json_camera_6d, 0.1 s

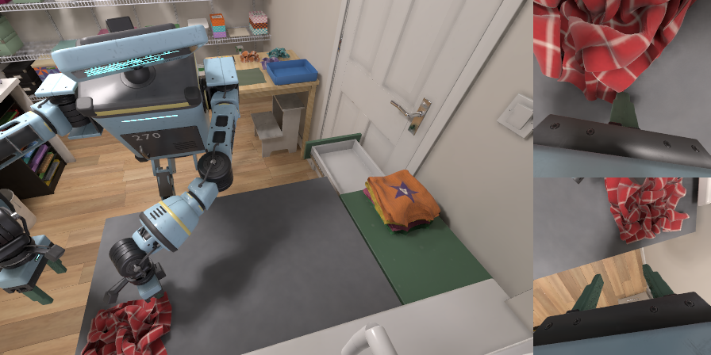R -527 263 609, 3 77 64, 21 62 -76, 70. L -324 349 742, 6 74 67, -60 -51 62, 0. Base. Camera 1553, 0 -69 -73
{"right": {"position": [-0.527, 0.263, 0.609], "rotation": [0.977, -0.157, 0.144, 0.211, 0.617, -0.758], "gripper": 0.070}, "left": {"position": [-0.324, 0.349, 0.742], "rotation": [-0.798, 0.436, -0.416, -0.600, -0.511, 0.615], "gripper": 0.000}, "base": [0.000, 0.000, 0.000]}

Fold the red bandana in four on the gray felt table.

{"right": {"position": [-0.527, 0.264, 0.609], "rotation": [0.977, -0.158, 0.144, 0.211, 0.617, -0.758], "gripper": 0.070}, "left": {"position": [-0.323, 0.351, 0.742], "rotation": [-0.799, 0.435, -0.415, -0.599, -0.511, 0.616], "gripper": 0.000}, "base": [0.000, 0.000, 0.000]}
